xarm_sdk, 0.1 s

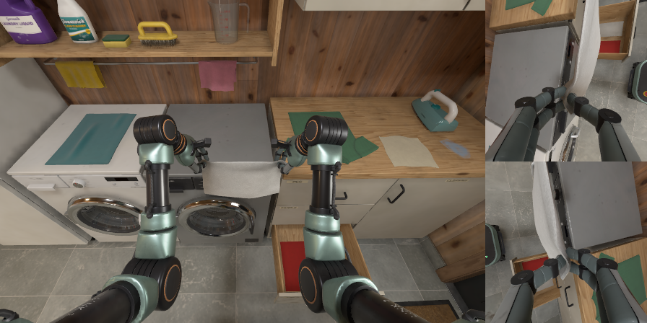R 588 -123 1079, 40 26 -88, 91 -12 39, 0, tips 0 -8 144, 12 7 146, -12 7 145. L 591 131 1079, 40 -27 -88, -92 -10 -39, 0, tips 0 9 145, 12 -7 146, -12 -5 147. Base. Head 0 48. Camera 132 2 1589, 67 0 -74, 0 -100 0
right.set_servo_cartesian([588.4, -122.6, 1079.0, 156.2, -16.7, 89.5])
right.set_gripper_position(0)
right.move_thumb(0.0, -7.6, 144.1)
right.move_index(11.5, 6.9, 146.1)
right.move_middle(-11.5, 7.4, 144.9)
left.set_servo_cartesian([590.8, 131.0, 1079.0, -156.2, -17.0, -90.8])
left.set_gripper_position(0)
left.move_thumb(0.0, 8.6, 145.0)
left.move_index(11.5, -6.6, 146.2)
left.move_middle(-11.5, -5.0, 146.7)
base.move(0.0, 0.0, 0.0)
head.move(-0.1, 48.0)

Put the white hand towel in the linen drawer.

right.set_servo_cartesian([589.8, -123.5, 1078.6, 156.2, -16.7, 89.6])
right.set_gripper_position(3)
right.move_thumb(0.0, 22.4, 123.6)
right.move_index(11.5, -18.0, 132.0)
right.move_middle(-11.5, -14.6, 133.2)
left.set_servo_cartesian([592.3, 132.1, 1078.5, -156.2, -16.9, -90.8])
left.move_thumb(0.0, -24.3, 122.5)
left.move_index(11.5, 18.4, 131.3)
left.move_middle(-11.5, 21.0, 131.0)
base.move(-3.3, -51.2, 0.0)
